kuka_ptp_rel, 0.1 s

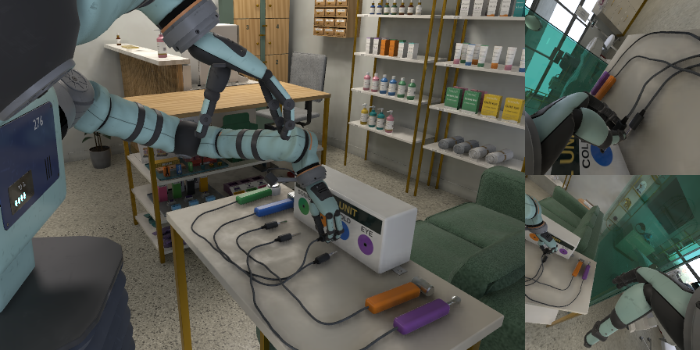R joints 114 64 -66 125 -129 114 -131, 393 -99 369, 0 0 -100, 100 0 0, 81, tips 13 -10 103, 18 89 104, 3 90 105. L joints 50 43 -38 82 92 -72 -12, 576 171 55, 12 6 -99, -46 89 0, 10, tips 13 -26 104, 17 -49 105, 3 -49 106. Torso joints 284. Camera 377 -576 503, 8 92 -38, 100 -8 0

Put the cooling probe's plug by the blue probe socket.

L: PTP_REL {A1 0.31, A2 -0.21, A3 0.08, A4 -0.91, A5 0.31, A6 -0.04, A7 -0.67}
L: GRIP(0.0)
